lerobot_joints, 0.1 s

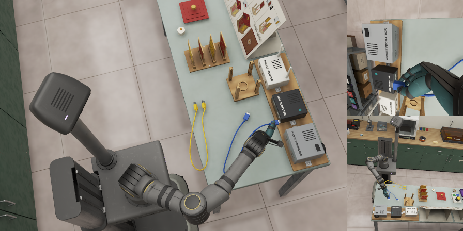R joints 49 70 80 91 116 -39 -12, 638 102 163, 69 69 -19, -11 -16 -98, 7, tips 13 29 104, 20 48 105, 4 49 105. Torso joints 584. Base. Camera 234 -358 1705, 2 37 -93, 97 -24 -8
{"j1.pos": 49.5, "j2.pos": 69.7, "j3.pos": 80.1, "j4.pos": 90.6, "j5.pos": 116.4, "j6.pos": -38.6, "j7.pos": -11.8, "grip.pos": 9, "thumb_x.pos": 12.7, "thumb_y.pos": 28.8, "thumb_z.pos": 104.2, "index_x.pos": 20.2, "index_y.pos": 48.0, "index_z.pos": 105.1, "middle_x.pos": 4.5, "middle_y.pos": 48.7, "middle_z.pos": 105.1, "t1.pos": 583.7, "forward.pos": 0.0, "left.pos": 0.0, "turn_left.pos": 0.0}

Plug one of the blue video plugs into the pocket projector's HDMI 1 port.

{"j1.pos": 47.2, "j2.pos": 78.5, "j3.pos": 78.1, "j4.pos": 84.9, "j5.pos": 118.2, "j6.pos": -40.9, "j7.pos": -20.4, "grip.pos": 0, "thumb_x.pos": 13.8, "thumb_y.pos": 38.4, "thumb_z.pos": 101.1, "index_x.pos": 19.2, "index_y.pos": 43.2, "index_z.pos": 103.4, "middle_x.pos": 4.4, "middle_y.pos": 43.6, "middle_z.pos": 103.0, "t1.pos": 583.7, "forward.pos": 0.0, "left.pos": -0.1, "turn_left.pos": 0.0}
